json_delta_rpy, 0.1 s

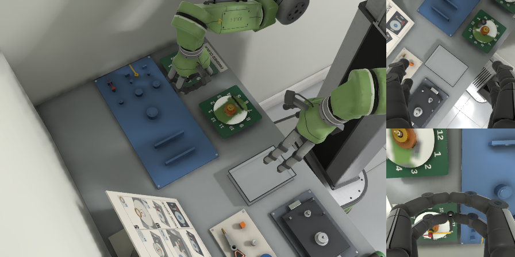R 449 -133 74, 1 0 -100, 99 13 1, 0, tips 18 -8 131, 18 5 131, -18 11 131, -18 -12 131. L 346 164 212, 31 -28 -91, -71 -70 -2, 126, tips 18 74 147, 18 -74 147, -18 -74 147, -18 74 147. Base. Camera 718 499 1054, -20 -45 -87, -92 39 1

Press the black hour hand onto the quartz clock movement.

{"right": {"position": {"x": -16.2, "y": 22.0, "z": -0.9}}}
